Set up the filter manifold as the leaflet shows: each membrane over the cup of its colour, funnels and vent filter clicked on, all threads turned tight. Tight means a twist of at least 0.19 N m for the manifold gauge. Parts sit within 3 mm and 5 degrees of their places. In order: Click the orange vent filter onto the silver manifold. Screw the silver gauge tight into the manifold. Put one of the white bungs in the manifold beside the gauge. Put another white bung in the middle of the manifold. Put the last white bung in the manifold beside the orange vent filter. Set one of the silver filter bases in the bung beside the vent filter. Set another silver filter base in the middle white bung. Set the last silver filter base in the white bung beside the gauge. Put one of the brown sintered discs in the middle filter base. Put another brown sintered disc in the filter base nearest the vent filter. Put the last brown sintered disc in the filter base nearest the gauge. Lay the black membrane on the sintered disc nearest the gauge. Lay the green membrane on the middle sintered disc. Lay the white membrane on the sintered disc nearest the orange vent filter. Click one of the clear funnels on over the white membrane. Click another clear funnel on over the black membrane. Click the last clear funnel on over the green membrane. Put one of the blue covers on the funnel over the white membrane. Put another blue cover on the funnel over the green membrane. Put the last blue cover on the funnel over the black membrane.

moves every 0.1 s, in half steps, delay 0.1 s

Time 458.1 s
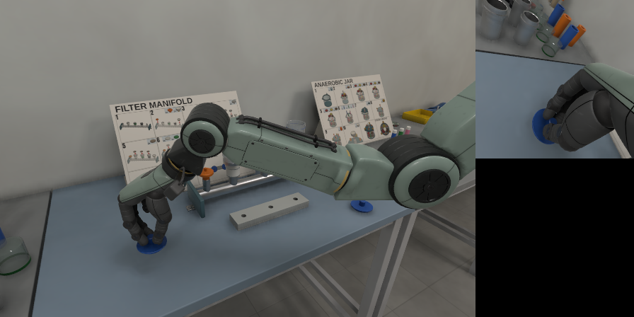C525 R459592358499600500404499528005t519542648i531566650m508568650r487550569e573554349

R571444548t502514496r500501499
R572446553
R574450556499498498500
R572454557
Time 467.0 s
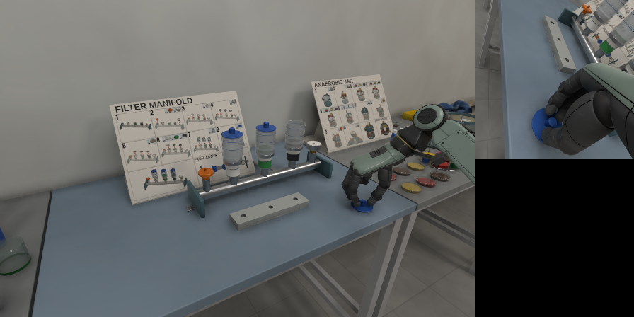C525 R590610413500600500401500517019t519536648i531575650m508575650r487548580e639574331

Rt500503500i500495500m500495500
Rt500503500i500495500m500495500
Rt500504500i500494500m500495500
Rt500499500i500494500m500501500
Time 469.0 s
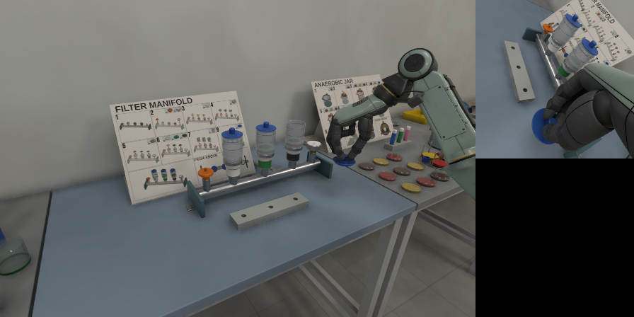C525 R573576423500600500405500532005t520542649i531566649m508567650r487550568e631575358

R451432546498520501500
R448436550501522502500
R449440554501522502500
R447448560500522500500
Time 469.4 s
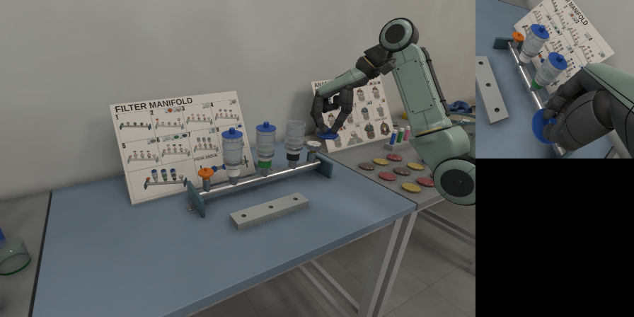C525 R562561433500600500411500546005t520542649i531566649m508567650r487552567e619570376

R447456563500522500500
R450466561503518501500t501512496i498495498m500493497
R456474555503514501500t501513495i498494498
R468482543503512501500t501514495m499492496
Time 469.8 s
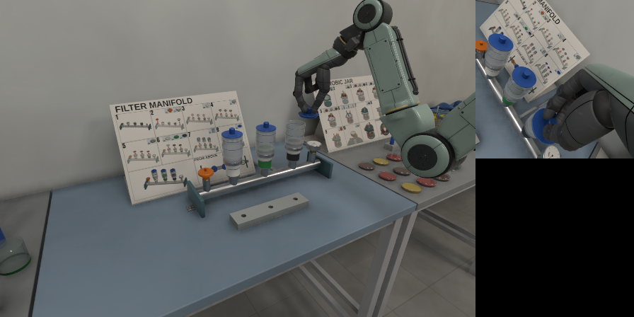C525 R551551446500600499420501559005t520542648i531566649m508567650r487552567e607561389

R478490530
R489496513501502502500i499493498
Rt500511497i499495498m500493497
Rt500509498i499495499m500494498
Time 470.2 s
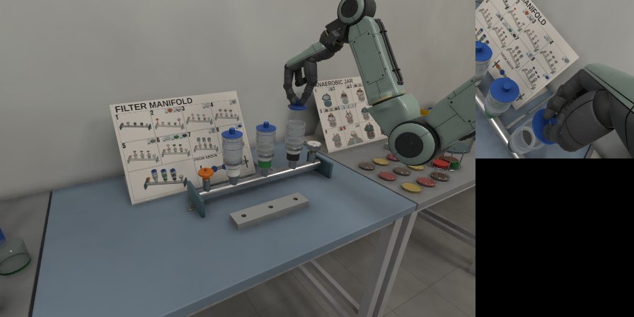C525 R545548453500600499423500564005t520542648i531566650m507567650r487552567e603557394

hold
R500508500
R499532503i499496498
R499550503
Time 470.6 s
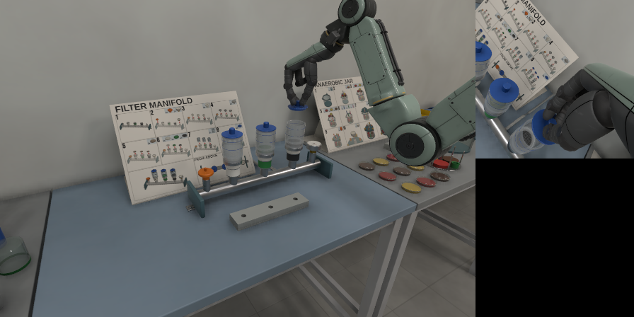C525 R546549453499600500423500564005t519541649i531565650m508567650r487552567e603558393

R501548502
R502536499
R500524500
R500518500
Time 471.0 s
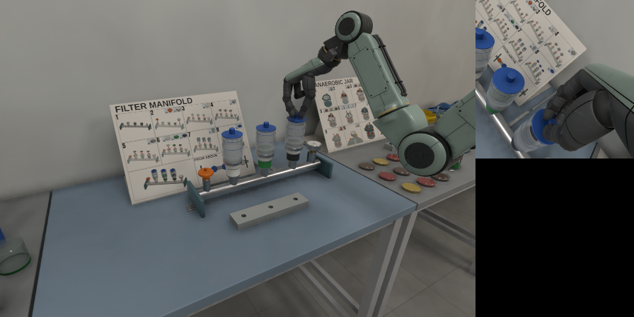C525 R546559454500600500423500564005t519542649i531565650m508567650r487552567e607562388

R500512500
R500508500
Rt500511497m500494497
Rt501512496
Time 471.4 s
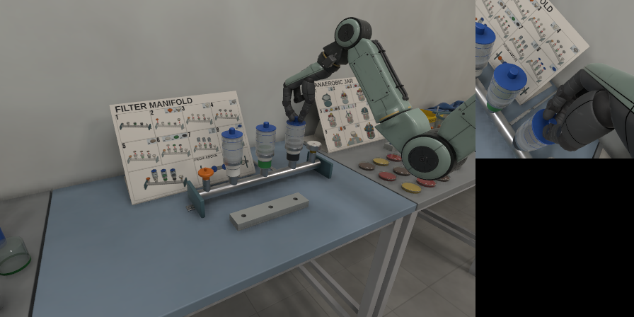C525 R546561454499600500423499564005t519541649i531565650m508567650r487552567e608563387

Rt501514495i499495498m500493496
Rt501515495i498494498m500492496
Rt500510497i499496499m500495498
R500504500t500502500i500499500m500499500
R500506500499500498500t500499500i500501500m499500500
R500504500t500499500m500501500
Rt500499500i500501500m500501500
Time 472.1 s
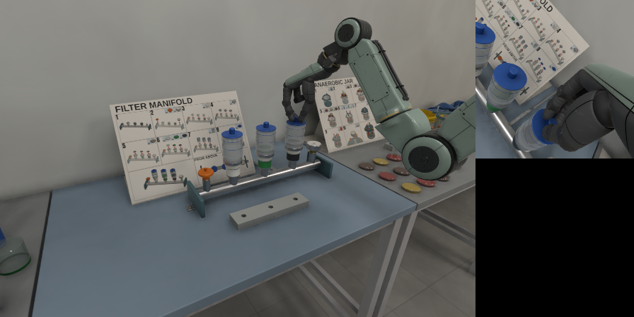C525 R546561454500600500423500564007t520541649i531566650m508568650r487552567e608563387

R500502500t500499500i500501500m500501500
R502500499t500496500i500504500m500504500
Rt500492500i500511500m500510500r500498504
R500494500t500489500i500515500m500513500r500497507
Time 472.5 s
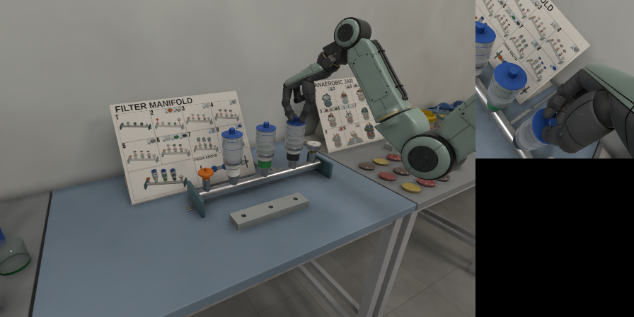C525 R546561454500600500423500564013t520538649i531569650m508571650r487552567e608563387

R499478498t500487500i500514500m500512500r500497508
R505464504t500489500i500511500m500510500r500499507
R525462522t500490500i500510500m500510500r500499505
R545466540t500491500i500510500m500510500
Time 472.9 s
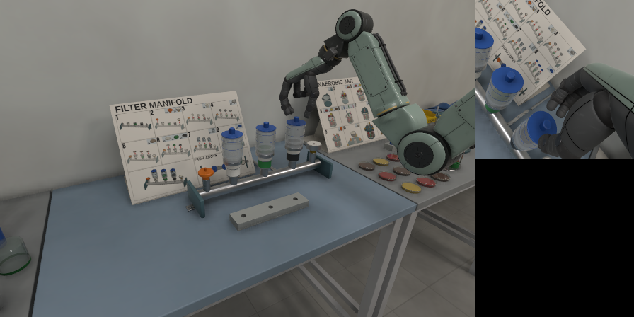C525 R547556455500600500423500564043t519524649i531586650m508586650r487549577e607561389

R560470553t500490500i500510500m500511500r500500502
R567474557t500489500i500511500m500511500
R565476554t500491500i500509500m500509500
R554480547t500496500
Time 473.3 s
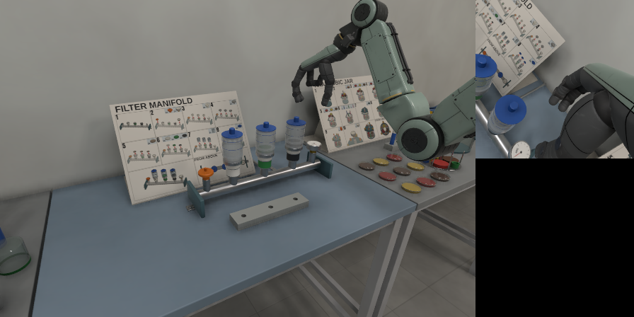C525 R560550466500600499423500564069t519511649i531600650m508600650r487549579e610557398

R541482536
R529488525
R513494511
R504498502
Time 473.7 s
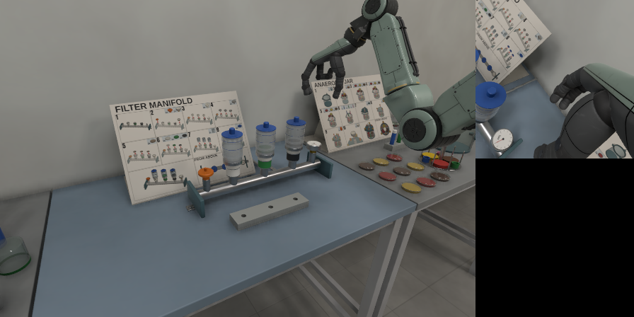C525 R569547473500600499423500564075t519509649i531603650m508603650r487549580e614554405

hold
hold
hold
hold
hold
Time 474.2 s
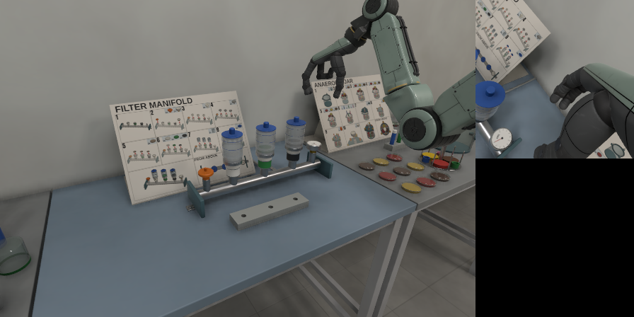C525 R569547473500600500423500564075t519509649i531603650m508603650r487549580e614554405

R497502499
hold
R500500500
hold
hold
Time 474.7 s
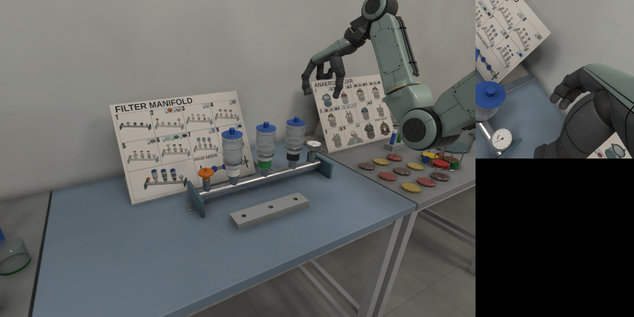C525 R568547473500600500423500564075t519509649i531603650m508603650r487549580e614554405

hold
hold
hold
hold
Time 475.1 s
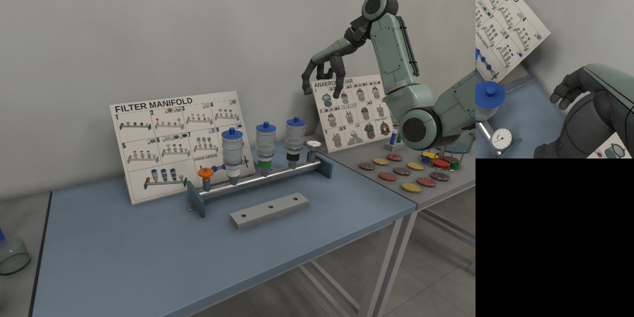C525 R568547473500600500423500564075t519509649i531603650m508603650r487549580e614554405

hold
hold
hold
hold
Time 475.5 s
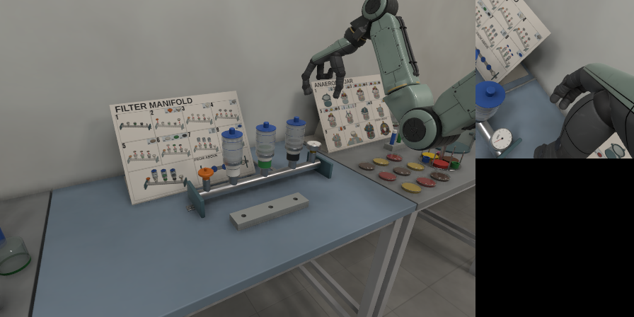C525 R568547473500600500423500564075t519509649i531603650m508603650r487549580e614554405

done
